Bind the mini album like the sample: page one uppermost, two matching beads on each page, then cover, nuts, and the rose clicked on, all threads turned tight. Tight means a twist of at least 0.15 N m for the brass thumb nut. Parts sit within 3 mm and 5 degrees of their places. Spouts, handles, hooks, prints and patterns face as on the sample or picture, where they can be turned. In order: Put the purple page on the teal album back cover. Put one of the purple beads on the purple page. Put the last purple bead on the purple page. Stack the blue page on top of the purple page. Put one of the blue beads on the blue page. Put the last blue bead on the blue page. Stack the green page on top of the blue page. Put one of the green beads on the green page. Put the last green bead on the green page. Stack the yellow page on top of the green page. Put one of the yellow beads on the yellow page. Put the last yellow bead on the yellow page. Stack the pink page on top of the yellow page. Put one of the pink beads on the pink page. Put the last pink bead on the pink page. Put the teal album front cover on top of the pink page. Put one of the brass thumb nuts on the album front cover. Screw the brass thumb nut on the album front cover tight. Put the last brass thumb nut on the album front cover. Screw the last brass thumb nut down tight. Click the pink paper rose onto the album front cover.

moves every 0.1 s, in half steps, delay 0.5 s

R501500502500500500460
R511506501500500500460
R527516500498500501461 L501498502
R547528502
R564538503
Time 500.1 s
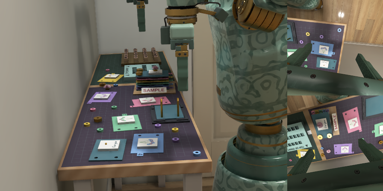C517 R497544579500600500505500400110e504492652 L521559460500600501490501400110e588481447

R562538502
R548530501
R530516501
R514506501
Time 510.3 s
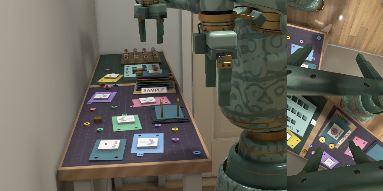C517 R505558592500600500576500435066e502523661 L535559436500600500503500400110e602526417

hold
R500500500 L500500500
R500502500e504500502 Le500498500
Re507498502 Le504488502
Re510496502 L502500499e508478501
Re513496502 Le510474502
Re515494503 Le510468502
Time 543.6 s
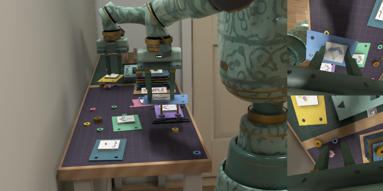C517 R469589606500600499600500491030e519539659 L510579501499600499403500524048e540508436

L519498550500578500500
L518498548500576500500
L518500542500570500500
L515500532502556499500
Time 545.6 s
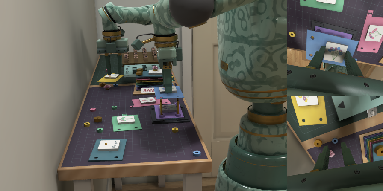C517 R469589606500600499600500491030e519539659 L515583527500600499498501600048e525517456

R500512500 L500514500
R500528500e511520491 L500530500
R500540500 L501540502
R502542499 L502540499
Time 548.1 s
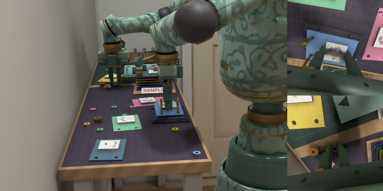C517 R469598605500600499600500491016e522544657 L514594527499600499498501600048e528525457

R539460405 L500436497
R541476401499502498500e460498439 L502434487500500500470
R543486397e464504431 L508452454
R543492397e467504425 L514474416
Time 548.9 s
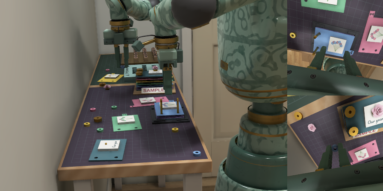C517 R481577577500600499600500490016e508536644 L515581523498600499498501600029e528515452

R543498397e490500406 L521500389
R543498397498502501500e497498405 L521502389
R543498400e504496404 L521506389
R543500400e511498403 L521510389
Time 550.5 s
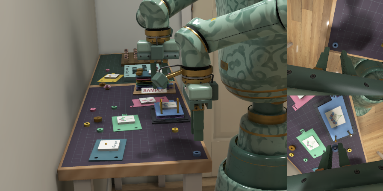C517 R509576511500600499599500488016e507534583 L527589456499600499498501600029e584509417

R503528503
R501520502
R501514502
R501510502
R500510500
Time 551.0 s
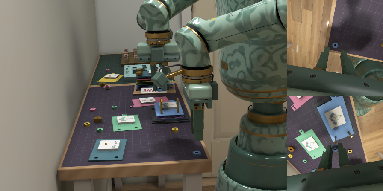C517 R510579511500600499599500488016e508536584 L526589456499600499498501600029e584509417

hold
hold
R501498502
hold
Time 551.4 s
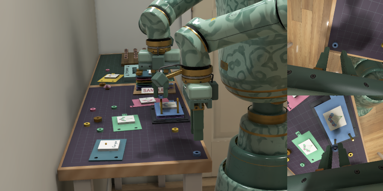C517 R510584511500600499599500488016e509539584 L526589456499600499498501600029e584509417

R501502502 L500502500
R500514500 L500512500
R500528500 L501526502
R500536500 L501538502
R501540502 L500542500
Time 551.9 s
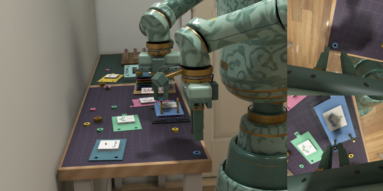C517 R510585511500600499599500488016e509539584 L526589456499600499498501600029e584509417

R501532502 L500536500
R500522500 L500526500
R500510500 L501514502
hold
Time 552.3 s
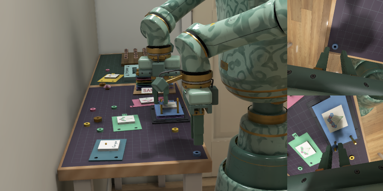C517 R510590511500600499599500488016e511542584 L526594456499600500498500600029e582511418

hold
L500498500500500500484
hold
hold
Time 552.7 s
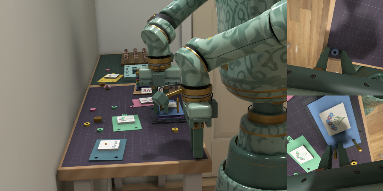C517 R510595511500600499599500488016e513545585 L526600456499600500498500600029e581513418

hold
L501498502500500500494
hold
hold
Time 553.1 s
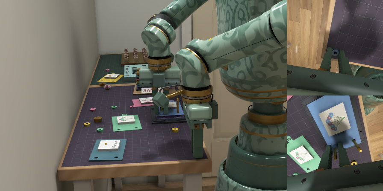C517 R510595511500600499599500488016e513545585 L526600456499600500498500600016e581513418

hold
R501500502500500500510
R501500502500500500509
L500500500
hold
L500488500
L501468502
R500486500 L499444508
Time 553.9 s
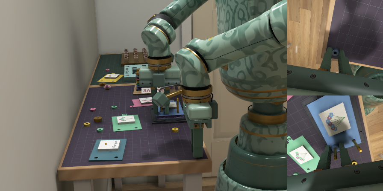C517 R510595511500600499599500488025e513545585 L526600456499600500498500600016e581513418

R500464500e493490498 L497424524
R500444500 L496420541500498500500
R498432501 L496428562
R485434516500500500504 L492446579502496499500
R459444544 L489462591
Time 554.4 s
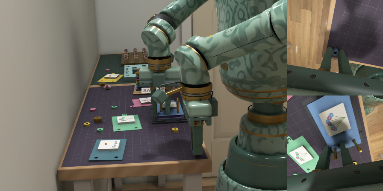C517 R510595511500600499599500488025e513544585 L526595456499600500498500600016e582511418

R437462565500498500500 L489478597499496498500e412502524
R427476577 L492488600e404502533
R426488580502498499500 L493494599500498500500
R425494581502498499500e485502568 L492498600503496500500
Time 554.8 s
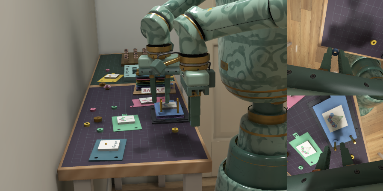C517 R509583512500600499599500488025e508538585 L526580466499600499497501600016e577509418

R422498581500498500500e493506565 L490500599
R423500580500498500500e497504561 L490500596500496500500
R425500578e498500555 L494498582
R426500580501498502500e499500551 L497498561
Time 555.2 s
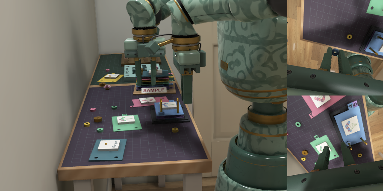C517 R496576525500600499599500489029e502534599 L524576486499600498494502600016e557510425

R436500569e500500540 L497500537
R450498552
R471500531
R488498513 L502498499
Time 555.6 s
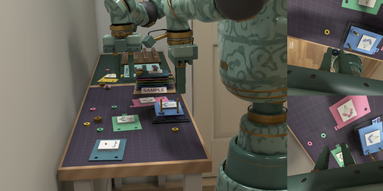C517 R480575542500600499600500490029e501535612 L522576506499600499492501600016e539511438

L501498502500498500500
R502498499500498500500
R502500499
R502500499500500500500 L502500499
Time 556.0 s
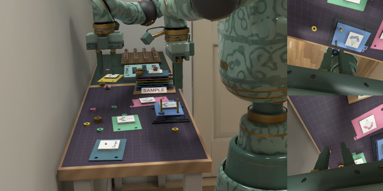C517 R467575555500600499600500491029e501535619 L521576513499600499491501600016e535512442

hold
hold
L502500499
hold
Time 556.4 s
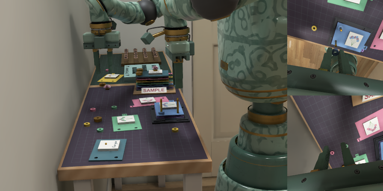C517 R466575556500600499600500492029e501535619 L521576513499600499491501600016e535511442

hold
hold
L498510501
L498522504
L498530504
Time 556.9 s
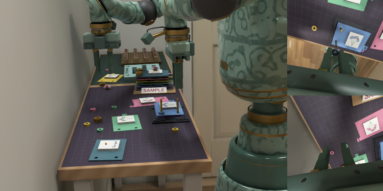C517 R466575556500600499600500492029e501535619 L521576512499600499491501600016e535512442

L500528503
L500520500
L502514499
L502510499
L500508500
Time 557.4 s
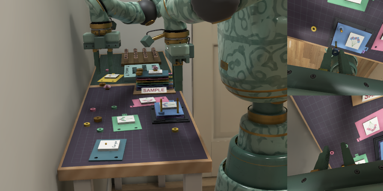C517 R466575556500600499600500492029e501535619 L521579513499600499490501600016e535514443

L501506502
hold
hold
hold
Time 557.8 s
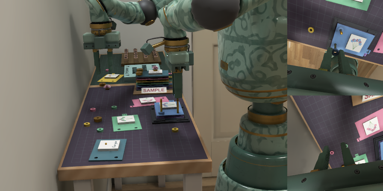C517 R466575556500600499600500492029e501535619 L521583513499600499491501600016e536517443

hold
L500498500
hold
L500498500
